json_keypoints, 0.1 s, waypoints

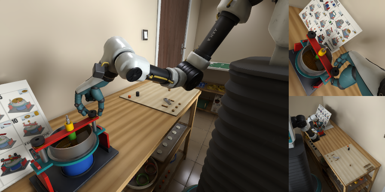R 465 -416 179, -2 -1 -100, 67 -75 -1, 36, tips 15 21 124, 23 72 125, 6 72 125, -10 41 64, -22 40 57. Base. Camera 593 5 425, -59 -69 -41, -76 65 2
{"arm": {"points": [466.4, -415.7, 298.8, 446.0, -395.7, 179.0, 483.1, -437.2, 178.7], "thumb": [15.0, 21.3, 124.5], "index": [23.5, 71.8, 125.1], "middle": [6.5, 72.2, 125.4], "ring": [-9.8, 40.6, 63.7], "little": [-21.7, 39.5, 56.8]}, "base": [0.0, 0.0, 0.000]}

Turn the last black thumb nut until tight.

{"arm": {"points": [467.5, -416.6, 298.8, 439.1, -411.0, 179.0, 493.5, -423.4, 178.5], "thumb": [15.0, 21.5, 124.5], "middle": [6.5, 71.9, 125.4], "ring": [-9.8, 40.5, 65.6], "little": [-21.6, 39.4, 58.5]}, "base": [0.0, 0.2, 0.000]}
